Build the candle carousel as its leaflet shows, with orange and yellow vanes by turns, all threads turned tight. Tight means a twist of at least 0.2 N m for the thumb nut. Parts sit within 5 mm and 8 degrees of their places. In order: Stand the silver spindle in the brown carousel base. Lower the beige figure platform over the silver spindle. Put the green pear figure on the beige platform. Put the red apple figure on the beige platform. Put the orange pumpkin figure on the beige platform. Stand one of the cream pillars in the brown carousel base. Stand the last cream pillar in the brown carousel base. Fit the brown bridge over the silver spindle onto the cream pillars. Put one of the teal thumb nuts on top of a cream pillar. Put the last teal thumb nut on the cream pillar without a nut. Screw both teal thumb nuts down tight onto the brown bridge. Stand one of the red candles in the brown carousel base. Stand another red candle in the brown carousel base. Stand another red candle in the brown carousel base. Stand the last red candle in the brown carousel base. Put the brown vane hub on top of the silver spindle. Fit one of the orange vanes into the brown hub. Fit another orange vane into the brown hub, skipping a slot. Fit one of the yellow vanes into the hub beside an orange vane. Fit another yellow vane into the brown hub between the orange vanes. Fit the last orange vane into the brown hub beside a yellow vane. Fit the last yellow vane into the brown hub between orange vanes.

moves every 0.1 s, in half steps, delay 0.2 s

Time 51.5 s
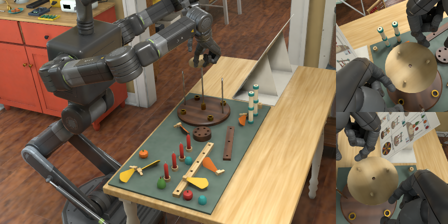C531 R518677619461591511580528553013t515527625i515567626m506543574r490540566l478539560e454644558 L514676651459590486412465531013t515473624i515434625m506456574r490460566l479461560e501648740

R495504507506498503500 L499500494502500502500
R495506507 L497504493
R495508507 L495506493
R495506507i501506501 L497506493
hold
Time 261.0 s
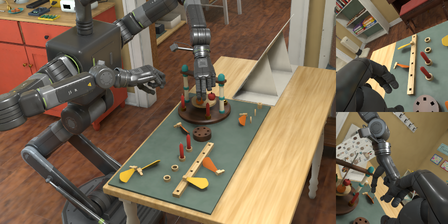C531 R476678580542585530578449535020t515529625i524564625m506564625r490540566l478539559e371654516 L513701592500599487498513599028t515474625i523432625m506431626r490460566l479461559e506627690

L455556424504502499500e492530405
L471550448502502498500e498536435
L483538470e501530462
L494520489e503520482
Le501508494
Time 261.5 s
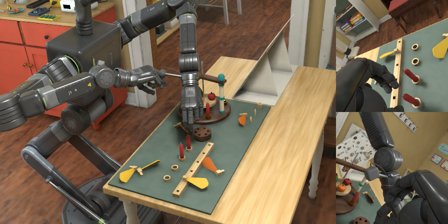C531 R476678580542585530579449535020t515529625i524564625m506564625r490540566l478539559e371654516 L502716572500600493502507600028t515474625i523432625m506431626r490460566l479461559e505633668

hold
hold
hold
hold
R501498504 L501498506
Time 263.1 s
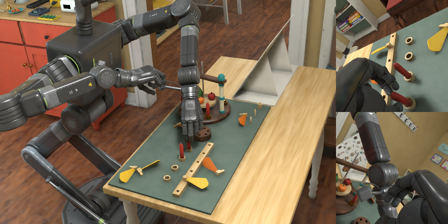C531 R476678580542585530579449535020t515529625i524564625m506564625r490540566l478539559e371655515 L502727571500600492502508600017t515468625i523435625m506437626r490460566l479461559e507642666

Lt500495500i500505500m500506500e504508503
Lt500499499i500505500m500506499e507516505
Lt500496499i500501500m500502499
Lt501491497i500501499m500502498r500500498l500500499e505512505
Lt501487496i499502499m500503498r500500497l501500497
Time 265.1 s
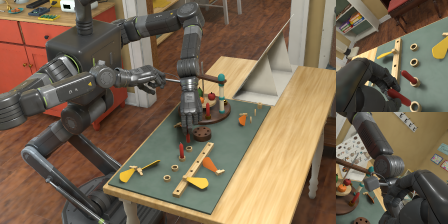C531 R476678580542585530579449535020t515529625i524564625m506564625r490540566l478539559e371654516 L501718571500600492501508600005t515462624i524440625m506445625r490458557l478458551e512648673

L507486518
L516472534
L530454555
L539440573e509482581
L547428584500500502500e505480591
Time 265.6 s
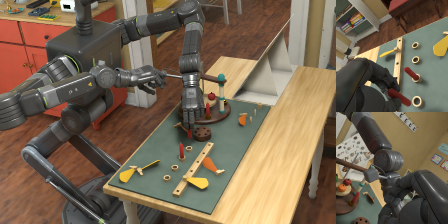C531 R476678580542585530579449535020t515529625i524564625m506564625r490540566l478539559e371654516 L504714575500600492501508600005t515462624i524440625m506445625r490458556l478458551e512647677

L548426589e502488596
L550422591500500502500e496494595
L550424591e491496588
L552420593500500502500e486494583
L552424593e485502577
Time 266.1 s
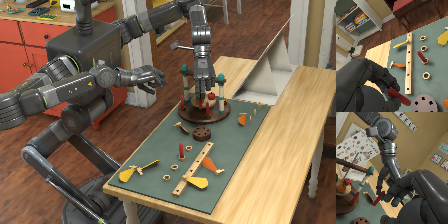C531 R476678580542585530579449535020t515529625i524564625m506564625r490540566l478539559e371654516 L518693600500600491501509600005t515462624i524440625m506445625r490458556l478458551e513643706

L552422593500502502500i498507498e482502572
L552428593500502502500e483502560
L555440596500500502500e481504557
L555458598500500502500e482508552
L548490589500500502500e485518546
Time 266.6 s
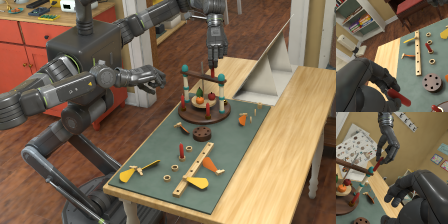C531 R476678580542585530579449535020t515529625i524564625m506564625r490540566l478539559e371654516 L532675625498599490501510599005t515462624i523439625m506445625r490458556l478458551e508644724

L541524575e488530542
L530562555e491536537
L521592539500500502500e492540531
L512614523e496546524
L504620511e499544514
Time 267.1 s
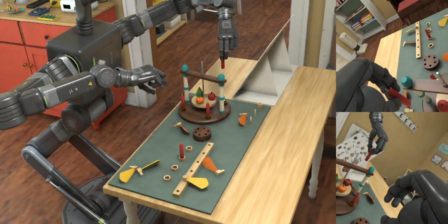C531 R476678580542585530579449535020t515529625i524564625m506564625r490540566l478539559e371654516 L542685642496599489501511599005t515462624i523439625m506445625r490458556l478458551e505652735

L499614504e500540508
L498602502498500500500e501534504
L498580502e502530502
L498552502
L498526502
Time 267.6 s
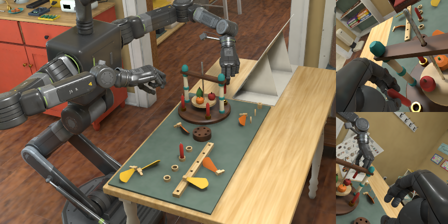C531 R476678580542585530579449535020t515529625i524564625m506564625r490540566l478539559e371654516 L543712644496599489501511599005t515462624i523439625m506445625r490458556l478458551e505661737

hold
hold
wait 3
L498496498
hold
hold
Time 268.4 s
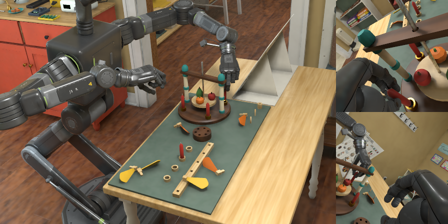C531 R476678580542585530579449535020t515529625i524564625m506564625r490540566l478539559e371654516 L543717644496599488501512599005t515462624i523439625m506445625r490458556l478458551e505664737

L498498502
hold
L498500502
L498506500
L496514499
L496516499
L498516500
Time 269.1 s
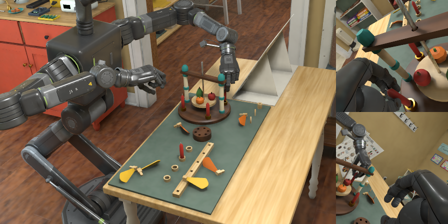C531 R476678580542585530579449535020t515529625i524564625m506564625r490540566l478539559e371654516 L543719644496599488501512599005t515462624i523439625m506445625r490458556l478458551e505664737

L498516500
L498516502
L498508502
hold
Lt501492498i499508497m500501500
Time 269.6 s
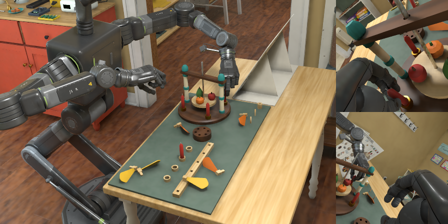C531 R476678580542585530579449535020t515529625i524564625m506564625r490540566l478539559e371654516 L542723643496599488501512599005t515462624i523439625m506446625r490458556l478458551e506666737

hold
Lt501494498i499506498
Lt500498499i499502500
Lt500500499i500499501m500499500
Lt500501500i500498500m500498500
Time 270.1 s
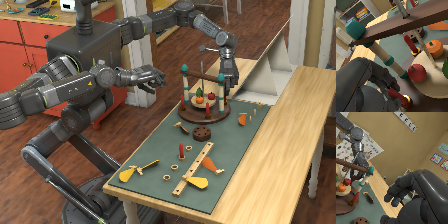C531 R476678580542585530579449535020t515529625i524564625m506564625r490540566l478539559e371654516 L542723643496599488501512599005t515463624i524439625m506446625r490458556l478458551e506666737

Lt500502500i500498500m500497500
L500500500t500502500i500497499m500497500
Lt500506500i500495500m500492500r500501501l500501501
Lt500506500i500496500r500503503l500502504
L498494502i500499500r500501506l500501503
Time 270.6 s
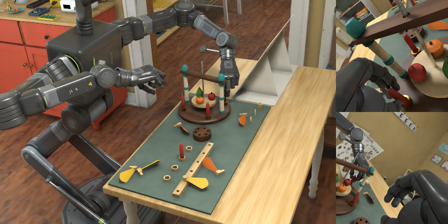C531 R476678580542585530579449535020t515529625i524564625m506564625r490540566l478539559e371654516 L543723643496599488501512599011t515465624i524436625m506442625r490458556l478458551e506666737

L497476504i500502500r500501505l501502503
L499456506t500503500i500499500m500497500l501501504
L501436506t500504500i500498500m500496500r500500502e495476507
L501424504500502500500r500500502l500499503e498472502
L500404500498506498500r500500502l500500502e498466498
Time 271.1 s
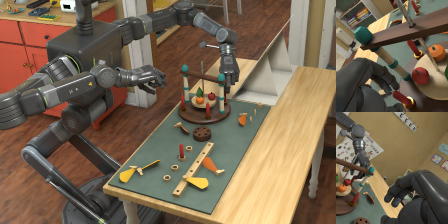C531 R476678580542585530579449535020t515529625i524564625m506564625r490540566l478539559e371654516 L543715644496599488501512599024t515472624i524433625m506434625r490460563l479461558e505663738

L497386493499508496500r500500502e502462490
L494378480499510494500r500500502e506458481
L488386465499512494500e513458466
L485412442499512494500e520462451
L480442421499512494500e524468437
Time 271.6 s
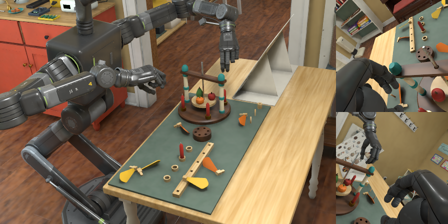C531 R476678580542585530579449535020t515529625i524564625m506564625r490540566l478539559e371654516 L542687641499599487509513599027t515474624i524432625m506432625r490460566l478461560e506653734

L478482402499514494500e526482426
L474510391498514491500e527494420
L467532386496516491500e524500419
L460542389496516489500
L451544395498516489500
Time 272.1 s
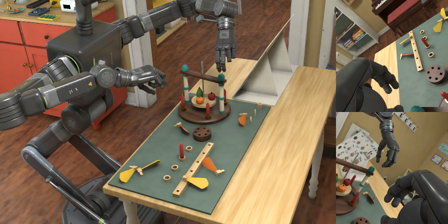C531 R476678580542585530579449535020t515529625i524564625m506564625r490540566l478539559e371654516 L536684614504599486523513596027t515474624i524432625m506432625r490460566l478461560e513649714

L442548399498518489500e511510421
L435544402498518489500
L430544409498516489500
L418544415498514491500e498506424
L413542422498514491500e493502427
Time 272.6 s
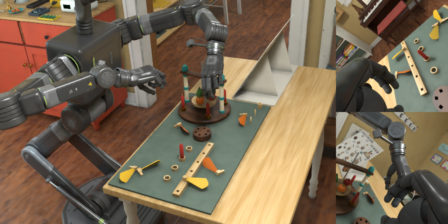C531 R476678580542585530579449535020t515529625i524564625m506564625r490540566l478539559e371653516 L521696587511598484539511591027t515474624i524432625m506432625r490460566l478461560e515651692

L410544426498514491500e488500422
L410548428498512491500e483502417
L421552434499510494500e480510421
L432556442499508496500e479516427
L457550459499506496500
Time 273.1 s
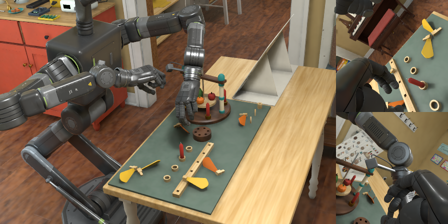C531 R476678580542585530579449535020t515529625i524564625m506564625r490540566l478539559e371654516 L498709566516597482550508586027t515474624i524432625m506432625r490460566l478461560e512652671

L478538477
L493522493
hold
hold
L500496502
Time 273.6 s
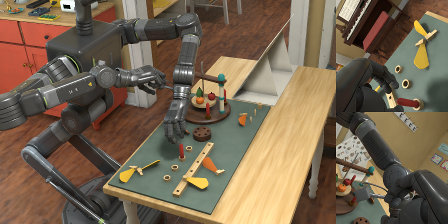C531 R476678580542585530579449535020t515529625i524564625m506564625r490540566l478539559e371654516 L492718559517597481553507585027t515474624i524432625m506432625r490460566l478461560e509656663

L500500500
L502516498
L507532495t500498500i500503500m500502500
L507540495t500496500i500505500m500505500
L505536495i500505500
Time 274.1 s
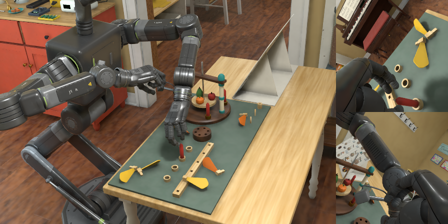C531 R476678580542585530579449535020t515529625i524564625m506564625r490540566l478539559e371654516 L493721559517597481552507585027t515474624i524432625m506432625r490460566l478461560e509657662

L502522498t500497500i500506500m500505500
Lt500497500i500506500m500505500
L500498502t500497500i500506500m500505500
Lt500497500i500506500m500505500
Lt500497500i500506500m500505500
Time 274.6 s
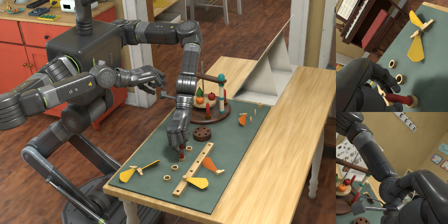C531 R476678580542585530579449535020t515529625i524564625m506564625r490540566l478539559e371654516 L494727557517597481553507585012t515469624i524442626m506441625r490460566l478461560e509663661

Lt500496500i500506499m500505500
Lt500501500i500501499m500503500
Lt501495499i499503499m500501499r500500499
Lt501490497i498504499m500502498r500500497l501499498
Lt501491498i499504499
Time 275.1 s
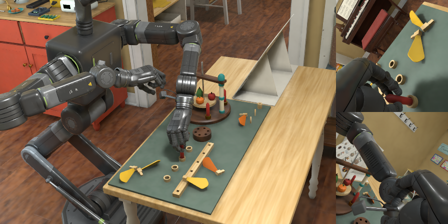C531 R476678580542585530579449535020t515529625i524564625m506564625r490540566l478539559e371654516 L494727557517597481553507585008t515469625i524446626m506445626r490460566l478461560e509663660

Lt501492498i499505498m500504498r500500497l501500497
Li499506498r500500497l500500498
Lr500500497l500500498
L500494502t501492498r500500497l500500498
L500478502r500500497l501499498
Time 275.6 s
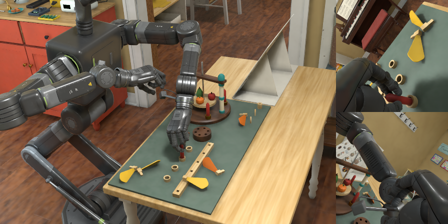C531 R476678580542585530579449535020t515529625i524564625m506564625r490540566l478539559e371654516 L494727557517597481553507585006t515467624i524447626m506445625r490460562l479461556e509663660

L500460502t501491497l501499498e499476504
L499452504r500499498l500499498e499472504
L499456504e498476500
L498474502l500499498
Lt501491498r500499499
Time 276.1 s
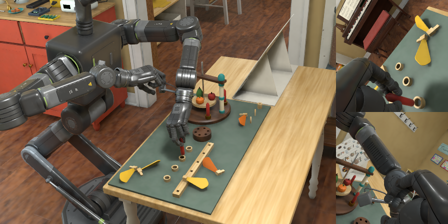C531 R476678580542585530579449535020t515529625i524564625m506564625r490540566l478539559e371654516 L494719557517597481552507585006t515467624i524447626m506445625r490459558l479459553e509657661

L497498504l500499499
hold
L503496505t501490497i498506498m500505498r499499499
L514488513
L528476524t502489497r499499499
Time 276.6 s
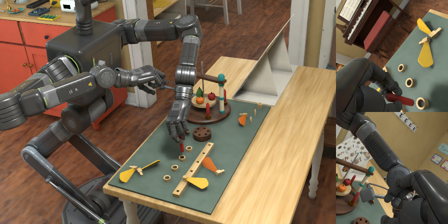C531 R476678580542585530579449535020t515529625i524564625m506564625r490540566l478539559e371654516 L494718557517597481553507585006t515467624i524447626m506445625r490459557l478458551e509657661

L545456541r500499499
L554442557e519484561
L556428572500502500500e517474570
L550422581502504500500e514472578
L543416585502504500500e510474577
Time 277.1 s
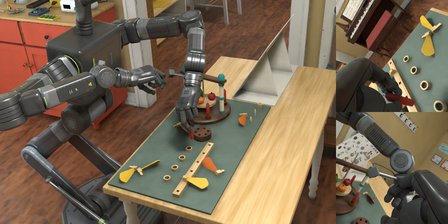C531 R476678580542585530579449535020t515529625i524564625m506564625r490540566l478539559e371654516 L505708567517597481553507585006t515466624i524447626m506445625r490457556l478458551e512655671

L538416589502506502500e505474578
L533414592502508502500
L531418593504508503500
L530424597504508503500
L531434604504508503500e492486572
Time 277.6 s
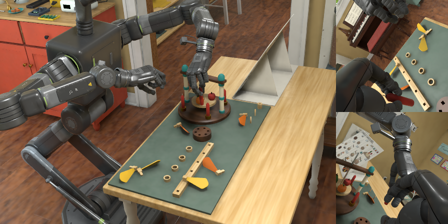C531 R476678580542585530579449535020t515529625i524564625m506564625r490540566l478539559e371654516 L516684593515597481557507582006t515466624i524447626m506445625r490457556l478458551e514647696

L532450610504510503500e490494573
L533466616504510503500e490504573
L536490619504510503500e488516573
L538508619504510503500e487522571
L535528615503510505500e485530566
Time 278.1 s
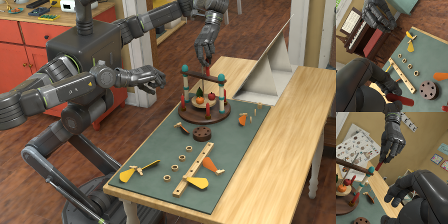C531 R476678580542585530579449535020t515529625i524564625m506564625r490540566l478539559e371654516 L524673619512598482563507577006t515466624i524447626m506445625r490457556l478458551e512646712

L534544610504508503500e481536568
L529560603504508503500e481534559
L524572596504508503500
L513588580504506503500
L501598557504506501500
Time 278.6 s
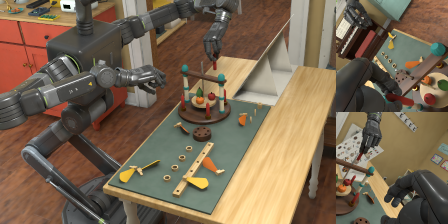C531 R476678580542585530579449535020t515529625i524564625m506564625r490540566l478539559e371654516 L533684648508598483569507572006t515466624i524447626m506445625r490457556l478458551e508655731

L483604534
L466600516502502500500e480528533
L444580514e474518538
L432550514
L435526512
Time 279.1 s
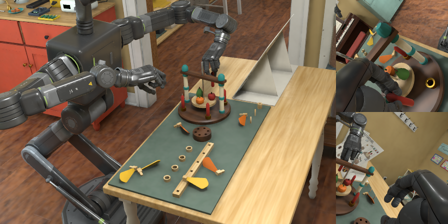C531 R476678580542585530579449535020t515529625i524564625m506564625r490540566l478539559e371654516 L527712660506599484572506569006t515466624i524447626m506445625r490457556l478458551e501665744

L449508509
L473500505
hold
hold
hold
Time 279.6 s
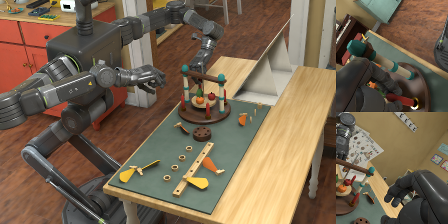C531 R476678581542585530579449535020t515529625i524564625m506564625r490540566l478539559e371654516 L517716662507599484572506569006t515466624i524447626m506445625r490457556l478458551e496667749

hold
hold
L500506502495500503500
L500514502
L500518502495500503500
L500518500
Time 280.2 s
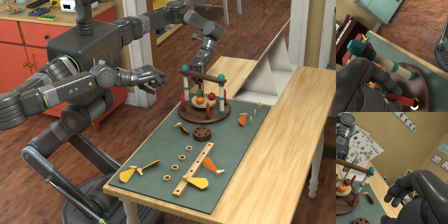C531 R476678580542585530579449535020t515529625i524564625m506564625r490540566l478539559e371654516 L517717662505598483572509569006t515466624i524447626m506445625r490457556l478458551e496668750

L500520500
L498518500
L498510500
hold
hold
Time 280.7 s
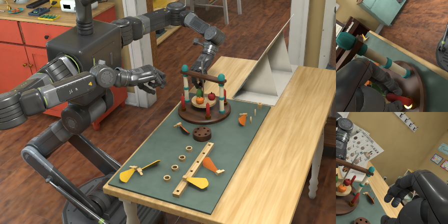C531 R476678580542585530579449535020t515529625i524564625m506564625r490540566l478539559e371654516 L517722662504598481572510569006t515466624i524447626m506445625r490457556l478458551e496669750

Lt500495499i499503499m500502499
Lt501500500i500501500m500501500
Lt500501500i500499500m500499500
Lt500501500i500498500m500498500
Lt500502500i500497500m500497500
Lt500503500i500497500m500497500
Lt500506500i499490499m500493500r500501504l500502502
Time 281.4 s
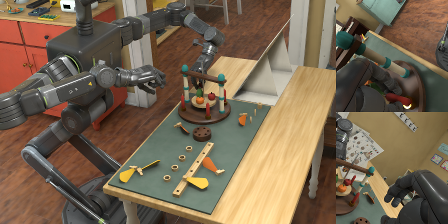C531 R476678580542585530579449535020t515529625i524564625m506564625r490540566l478539559e371654516 L517723662504598481572510569011t515469625i524444626m506442625r490457556l478458551e496669750

R500498500t500498500i499503500m500502500 L498494502t500503500l500501502
R506506503498500502500t500492500i499508500m500508500 L497478504t500500499i500494500r500502507l501502505
R513514505t500487500i500513500m500513500 L499460508t500498500i500499500l500500504
R521526508497500504500t500484500i500516500m500516500 L498444512500498500500r500500503l500501502
R529534510495498505500t500483500i500517500m500517500 L499438516498494502500r500500502l500500502
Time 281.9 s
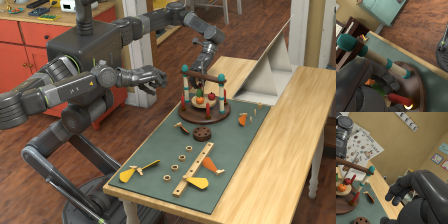C531 R477679581542586529579450535031t515524625i523570625m506570625r490540566l478539559e372654516 L517720662504598481572510569022t515472624i524435626m506436625r490459562l478460555e496669750

R538542513493496507500t500482500i500517500m500517500 L507432530493486503500r500500502
R546548515490496508500t500484500i500515500m500515500 L516428544491476506500r500500502
R550552516490496512500m500510500 L524430557486466510500l501500502
R550554516487496514500 L530436565483458513500r500500501
R548554515487496514500e584482516 L534446569481456515500
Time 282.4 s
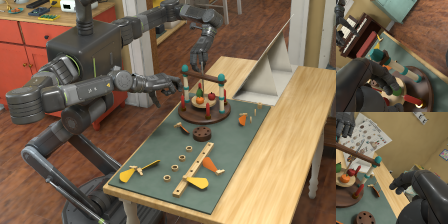C531 R488692584534591524581459541086t515496625i524598626m506597625r490540566l478539559e390650515 L520701671504597475558518579021t515471625i524436625m506435625r490459565l478460558e486666759

R548552515485496513500 L534452569481454517500l500501501
R548552515487494514500 L536456570482454519500
R548556515487494514500 L538460570482454521500
R546556513487496514500 L540462571482456521500e459508523
R544558513487496514500 L539462573484460519500e466510518
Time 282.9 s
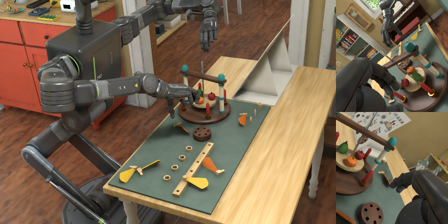C531 R501707588520597514584476549089t515495625i524598626m506599625r490540566l478539559e413647521 L530688690502591459517540590021t515471625i524436625m506435625r490460566l479461560e471666769

R542558512490496512500 L539464575486464518500e477508512
R539554511492496509500 L538466568489472516500
R531550510493496507500 L529474552491480513500
R523542506495498505500e540516524 L520480536495488507500
R514530503497498504500e527510517 L509488518
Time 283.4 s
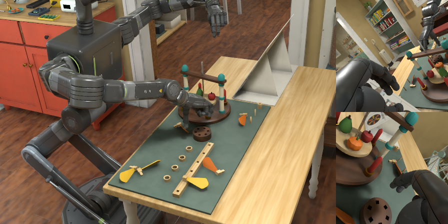C531 R512723592508600506583490554089t515495625i524598626m506599625r490540566l478539559e431651529 L540680708501586449483551584021t515471625i524436625m506435625r490460566l479461560e466667771

R506522501
L496496499
R498502500
hold
hold
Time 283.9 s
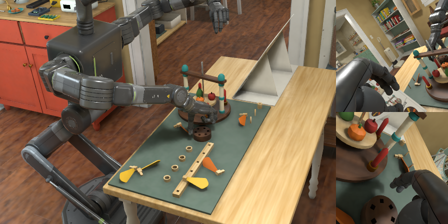C531 R514729592506600504583492555089t515495625i524598626m506599625r490540566l478539559e434653531 L541678711501585448481551584021t515471625i524436625m506435625r490460566l479461560e466667771

hold
hold
R496496497 L496498497
R497496495
L496498497
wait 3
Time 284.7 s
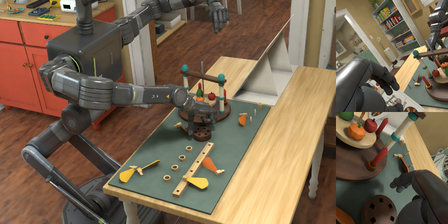C531 R514728592506600504583492555089t515495625i524598626m506599625r490540566l478539559e434653531 L541678710501585448481551584021t515471625i524436625m506435625r490460566l479461560e466667771

R498514502
R498530502t500501500i500498500m500497500
R498536500t500503500i500495500m500495500
R500530500m500495500
R500518500t500503500i500496500m500495500
Ri500496500m500495500
